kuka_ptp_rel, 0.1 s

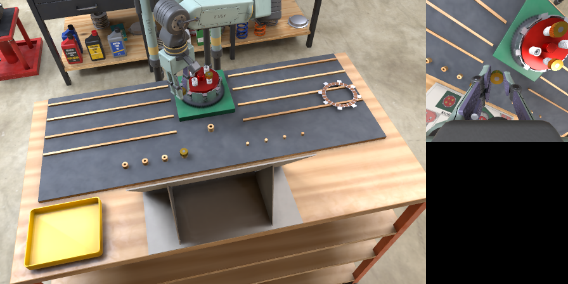R joints -48 109 66 106 63 107 -98, 640 -69 167, -1 0 -100, -54 84 1, 23. Torso joints 564. Base. Camera 1438 -110 926, -60 10 -79, 20 98 -3

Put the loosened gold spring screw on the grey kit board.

PTP_REL {A1 2.46, A2 -0.88, A3 1.44, A4 -2.20, A5 1.97, A6 0.06, A7 11.63}
GRIP(11.9)
SET_torso({t1 1.2})
